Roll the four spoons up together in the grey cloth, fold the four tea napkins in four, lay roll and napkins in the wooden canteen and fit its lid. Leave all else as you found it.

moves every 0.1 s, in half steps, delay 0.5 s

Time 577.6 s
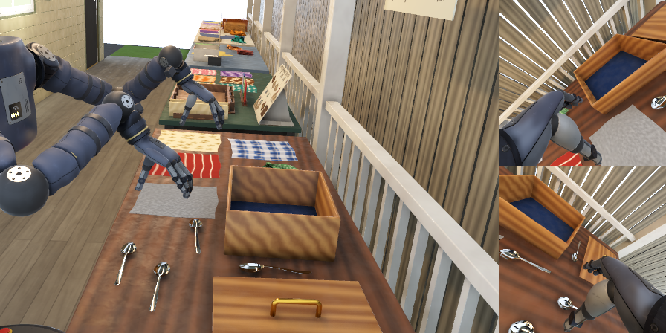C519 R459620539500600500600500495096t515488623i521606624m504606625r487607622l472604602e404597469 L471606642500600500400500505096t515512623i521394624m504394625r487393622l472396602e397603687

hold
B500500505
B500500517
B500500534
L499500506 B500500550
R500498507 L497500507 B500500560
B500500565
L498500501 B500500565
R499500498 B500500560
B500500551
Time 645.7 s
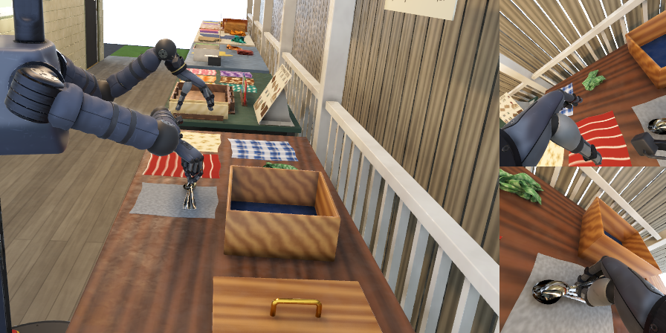C519 R465655648500600500596500472000t515544624i523553625m506552625r490541560l479541554e451599575 L461606697500600500405500469096t515512623i521394624m504394625r487393622l472396602e375603711

R499512498500496500500
R500512497r500500499e504500495
R499512496500498500500m500498499l500500499e504500492
R498510497501496502500t500505498e503502493
R498510497500496500500i499498499r500501499
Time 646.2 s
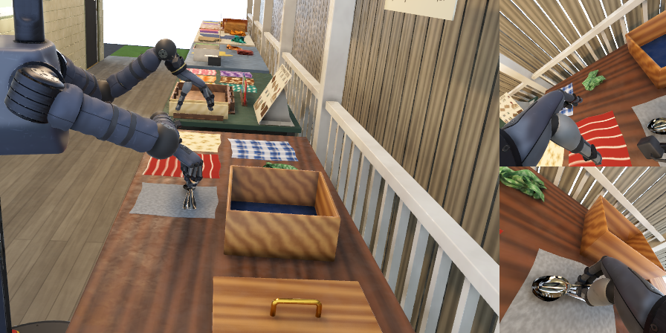C519 R465658646500600499597500475000t515544624i524553625m506552625r490541560l479541554e451601574 L461606697500600500405500469096t515512623i521394624m504394625r487393622l472396602e375603711

R499508496
Ri499497499m500497499
R500502500r500500499l501500499
Rt500502500i500498500m500499500l501500500
Rt500503499m500498499r500500501
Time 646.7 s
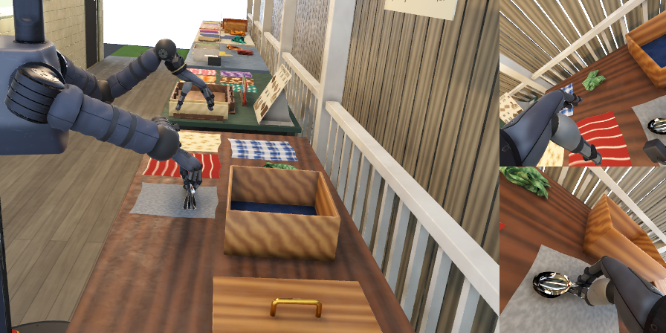C519 R464661646499600500598501478000t515544624i524553625m506552625r490541559l478541553e452602572 L461606697500600500405500469096t515512623i521394624m504394625r487393622l472396602e375603711

Rt501505499r500500501
Rt501506498i500498499
Rt500503498i500500499m500500499
Rt500492500i501509500m500509500r500500502l500500502
Rt500479501i500518501m500516500r500500504l500499503
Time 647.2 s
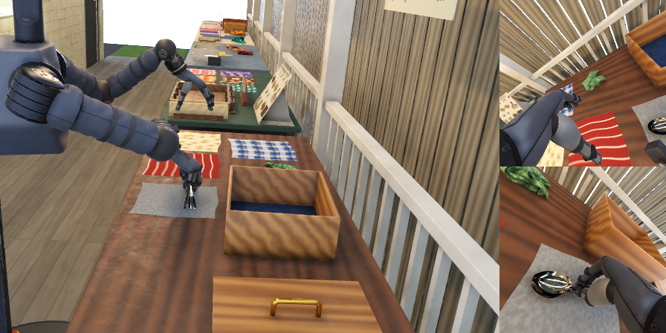C519 R464662645500600500598500479000t515543624i523552625m506552625r490542558l479541553e452602572 L461606697500600500405500469096t515512623i521394624m504394625r487393622l472396602e375603711

Rt500475501i501517501m500520501r500498506l500499503
Ri500518500m500516500
Ri500509499m500509500r500499503l500500502
Ri499505500r500500502
Rl500500502
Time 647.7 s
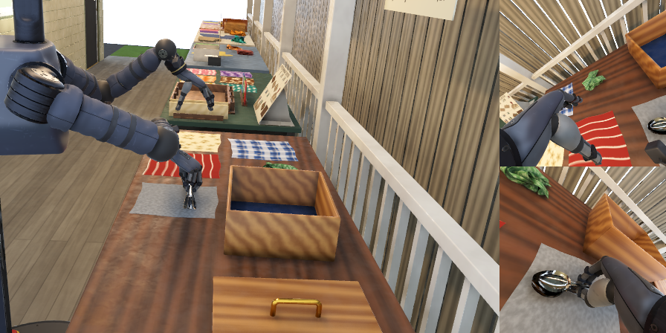C519 R464662645500600500598500479000t515541623i524556625m506556625r490542560l479541554e452602572 L461606697500600500405500469096t515512623i521394624m504394625r487393622l472396602e375603711

hold
Ri500499500
Rl501500501
hold
hold
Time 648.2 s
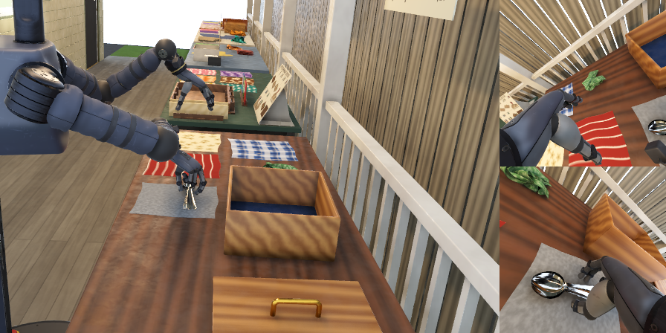C519 R464663645500600499598500479041t515519624i524576625m506575625r490540565l478540558e452602572 L461606697500600500405500469096t515512623i521394624m504394625r487393622l472396602e375603711

R500504497500490500500
R501506494502482499500
R501508494502478499500e509510474
R501510494501478502500e504518475
R499510496501478502500e505514477
R501508494500480500500
R501508494500480500500
R499506496502482499500
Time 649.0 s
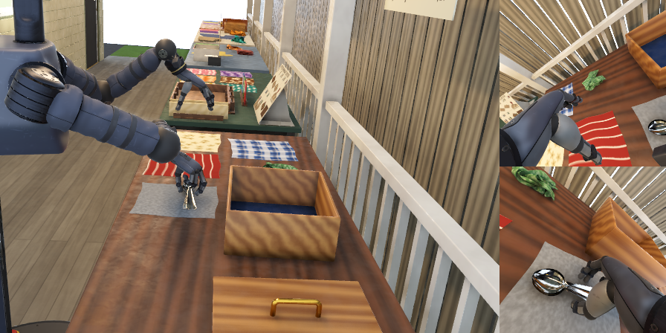C519 R465663645500600500599500488042t515518624i524575626m506575625r490540566l479540559e453602570 L461606697500600500405500469096t515512623i521394624m504394625r487393622l472396602e375603711

R500504497
R502502499500498500500
R500500500
hold
hold
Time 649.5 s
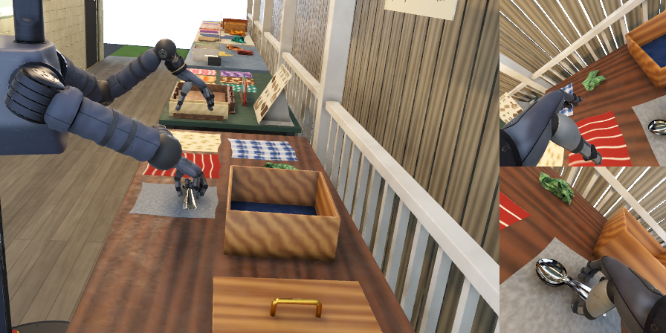C519 R465666644500600500600500508042t515518624i524575626m506575625r490540566l479540559e455605563 L461606697500600500405500469096t515512623i521394624m504394625r487393622l472396602e375603711

Rt500504500i500495500m500496500
Rt500512500i500488500m500488500
Ri500488500
Rt500511500i500487500m500488500
Rt500509500i500494500m500495500
Rt500499500i500499500m500499500
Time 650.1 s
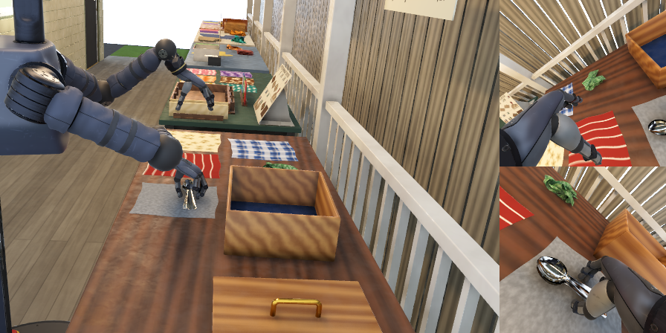C519 R465666643500600500599500511042t515518624i524575626m506575625r490540566l479540559e455605562 L461606697500600500405500469096t515512623i521394624m504394625r487393622l472396602e375603711

Rt500504499i500497499m500497499r500500499l500500499
Rt500505498i499496499m500496499r500500497l500500497
Rt501508498i499495499m500495499
Rr500500497
Ri500497499r500500497l501501498
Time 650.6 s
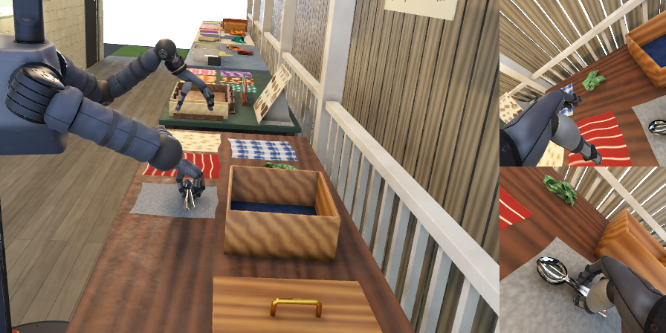C519 R465666643500600500599500511017t515529625i524561626m507563626r490540566l479540559e455605562 L461606697500600500405500469096t515512623i521394624m504394625r487393622l472396602e375603711

Rm499496498r500500497l501501498
Rr500500497l500501498
Rr500500497l500500498
Rm500497499l500500498
Rr500501498
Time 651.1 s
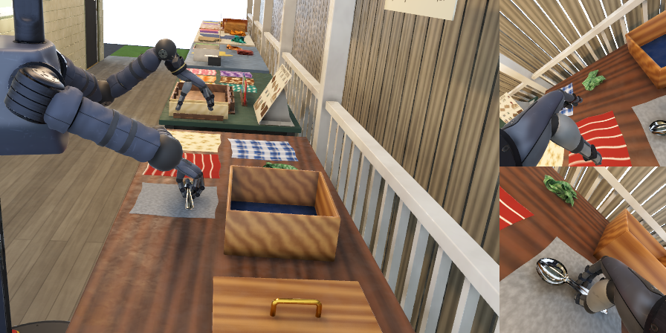C519 R465666643500600500599500511011t515533624i523557625m507560625r490540563l479540557e455605562 L461606697500600500405500469096t515512623i521394624m504394625r487393622l472396602e375603711

Rt500507498l500501499
hold
Rr499501499
Rr499501499
Rr500501499
hold
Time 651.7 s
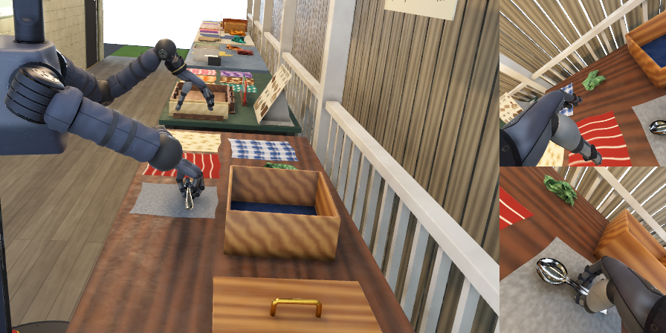C519 R465666643500600500599500511010t515533624i524557625m506559625r490541558l479541553e455605562 L461606697500600500405500469096t515512623i521394624m504394625r487393622l472396602e375603711

hold
hold
hold
hold
hold
hold
hold
hold
hold
hold
hold
Rt501506498
hold
hold
hold
hold
hold
hold
Rt501506499
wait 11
R498500497500502500500
R495498493500506500500
R494498492499506498500
R493498490499506498500
R493498490500506500500t500506498
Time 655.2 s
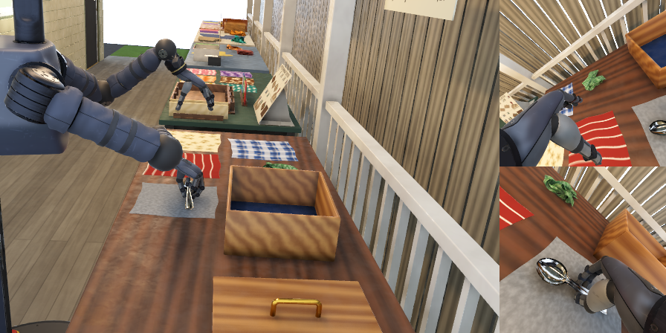C519 R465666643500600500599500511010t515533624i524557625m506559625r490542557l478542552e455605562 L461606697500600500405500469096t515512623i521394624m504394625r487393622l472396602e375603711

R496500491500506500500t500507498i499497499m500496498
R496500491500506500500
R493500490500506500500m500496499
R494502492500506500500
R497502492
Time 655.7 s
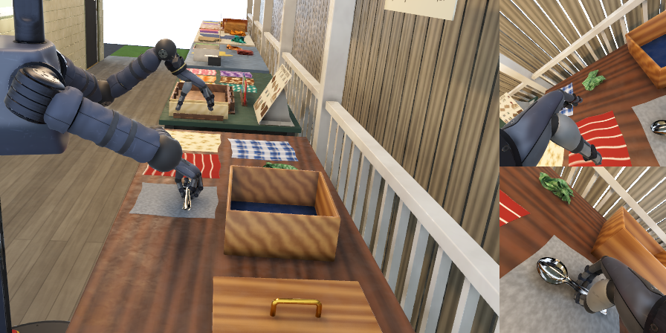C519 R464666642501600500600499506010t515533624i524557625m506559625r490542557l478542552e455605562 L461606697500600500405500469096t515512623i521394624m504394625r487393622l472396602e375603711

R498502494500502500500
hold
hold
R500500500i500498500
Rt500504499i500498499
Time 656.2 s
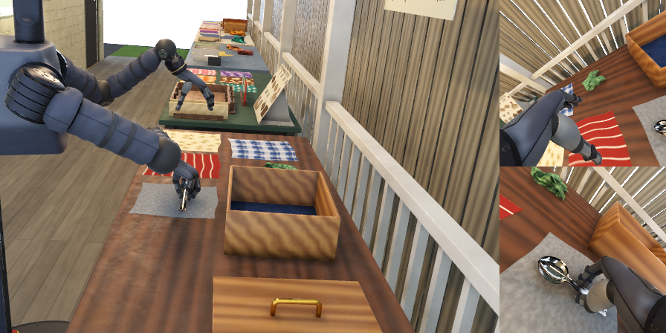C519 R462666639501600500600499501009t515533624i523556625m507559625r490542557l478542552e455607561 L461606697500600500405500469096t515512623i521394624m504394625r487393622l472396602e375603711

Ri500497499
Rt500502499
Rt500501500i500499500m500499500
Rt500499500i500501500m500501500
Rt500498500i500503500m500503500
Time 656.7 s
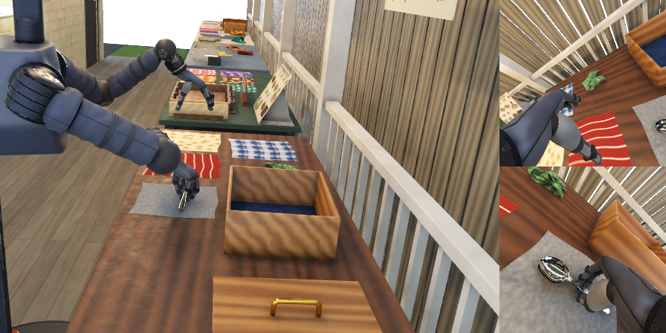C519 R462666639500600500600500500005t515536623i523556625m506556625r490542557l478542552e455607560 L461606697500600500405500469096t515512623i521394624m504394625r487393622l472396602e375603711

Rt500497500i500505500m500504500
Rt500496500i500505500m500505500
Rt500487501i500514501m500513501r500499504l500499502
Rt500489501l500498505
Rm500509501r500499503
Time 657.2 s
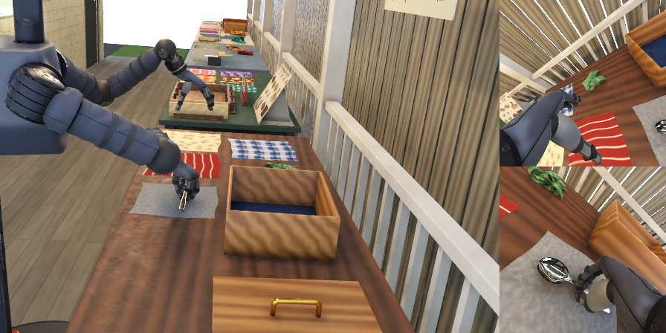C519 R462666639501600500600499500005t515535623i524556625m507556625r490542557l478542552e455607561 L461606697500600500405500469096t515512623i521394624m504394625r487393622l472396602e375603711

Ri500504500m500504500r500500502l500500503
Rt500498500r500500502l500500502
hold
Rr500500502
Rr500500502l501500501
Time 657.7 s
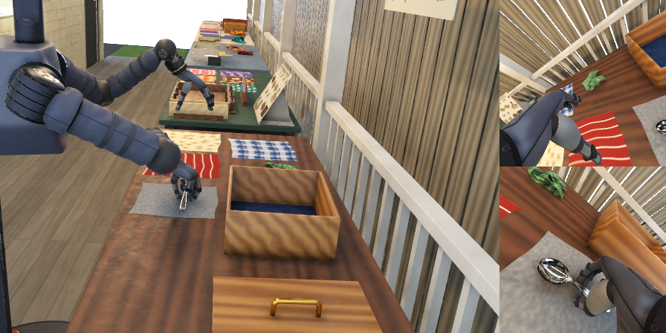C519 R462666639501600500600499500029t515525624i524569625m507569625r490541560l478540554e455607561 L461606697500600500405500469096t515512623i521394624m504394625r487393622l472396602e375603711

hold
Rr500500502
Rl500499501
R500498500m500499500r500499501 L500502500t500496501i500504501m500504500r500504500l500503502
R500488497t501508499i500496499m500496499l500499500 L504512495500504500500t500489501i500512501m500512500r500512500l500509505
R500474497t500503500i500497500m500497500 L507526493500506500500i500512501m500512500r500512500
R502462496498498501500t501510498i500495499m500495498r500500499l500500499e514478495 L511538487500508500500t500487500i500512500m500512500r500512500l501509504
R504454495t500498500i500500501m500500501r500500501l501500500e517472493 L514548482500512500500t500488500i500511500m500512500r500512500l501510503
R509456489500496500500i500501500m500501500 L518554480500514500500t500487500i500511500m500512500r500512500l500509502
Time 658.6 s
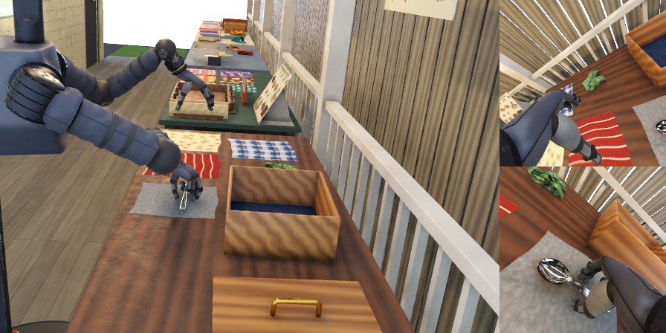C519 R462666639501600500600499500036t515521624i524573625m507573625r490541565l479540559e455607561 L461606697500600500405500469096t515512623i521394624m504394625r487393622l472396602e375603711

R513462483500496500500m500502501l500500501 L520554476500514500500t500486500i500511500m500512500r500512500l500512501
R518472477501496502500 L522550472500514500500t500488500i500511500m500512500r500512500l500513500
R522482472501494502500 L521548470500512500500t500490500i500512500m500512500r500512500l500512500
R526492467498494501500 L521546468500512500500t500492500i500505500m500505500r500505500l500505500
R529498465500494500500 L523548466500514500500t500498500i500505500m500505500r500505500l500504500
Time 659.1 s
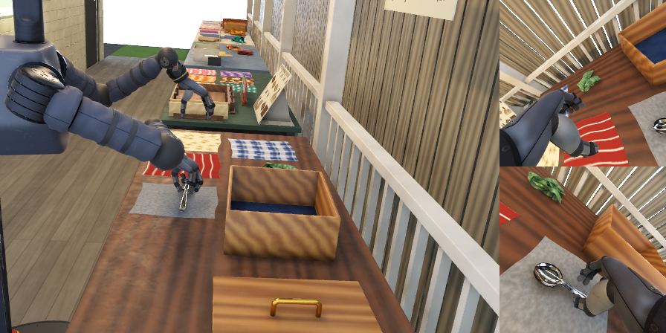C519 R462658638500600500600500501025t516528623i524568625m507568624r490540565l479539559e457603560 L463614694500600500403500475071t515496624i521411626m504410625r488409622l473408608e374606710

R530500466500494500500 L523546466499512498500t500498500
R532500465500494500500e513486456 L523544466500512497500t500498499i500504499
R529500465500494500500 L523546466502512499500t501488497i500508498m500504499
R529504465500494500500 L524548468500512500500t500498500i500502500m500501500
R525510470500494500500 L521550470500512500500t500493499i500503500m500502499
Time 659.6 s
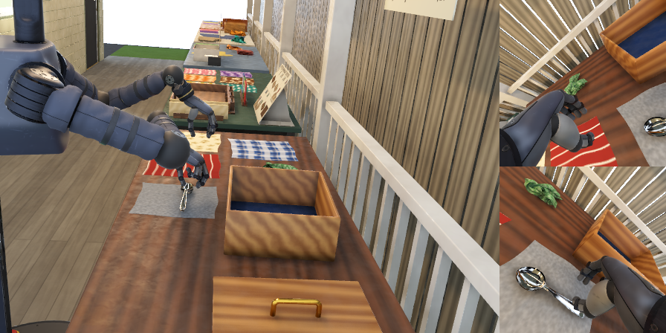C519 R467652632499600500600500505031t515524624i524570625m507570625r490540567l478539560e461599551 L468627688499600500401499487038t515480624i521427626m504427625r488426622l472425609e375613706

R521516475500496500500 L517550473500512500500t499505501i500496501m500498500
R516522481 L513554476500510500500
R512528486 L510554480499508498500t500505501
R507532490500498500500 L507554485499506498500i500498500
R505530494 L505550487500506500500
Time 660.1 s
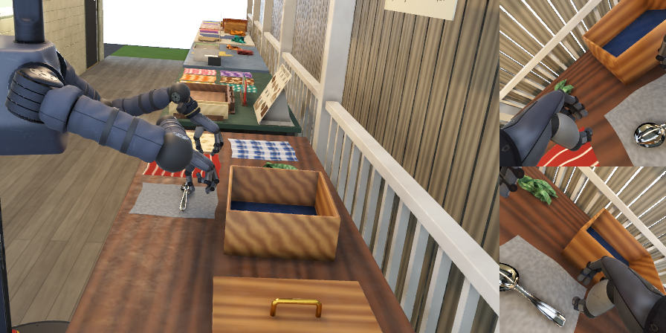C519 R476652621500600500599500512031t515524624i524570625m507570625r490540567l478539560e464597539 L476641677500600500400500500023t516471623i521435624m504432625r488430622l473428609e379618700

R502524496e497506500 L505538489
R502516499e500500503 L503524493500502500500
R502506499 L500512497500502500500
hold
hold
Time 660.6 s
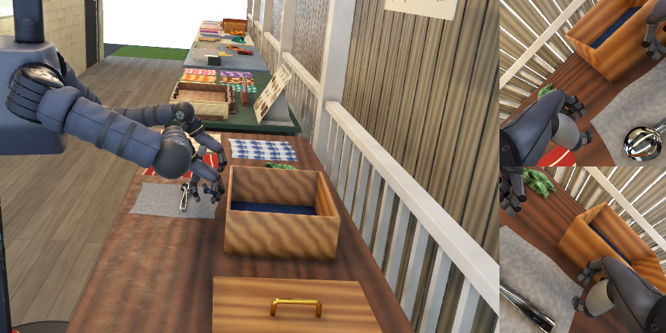C519 R480659616499600500599501514031t515524624i524570625m507570625r490540567l478539560e464599533 L479656671500600500400500509031t515476624i521431625m504430625r488430622l473428609e380623695

hold
hold
R500506500 L500506497
R500512500 L499512496
R502514499 L499514496
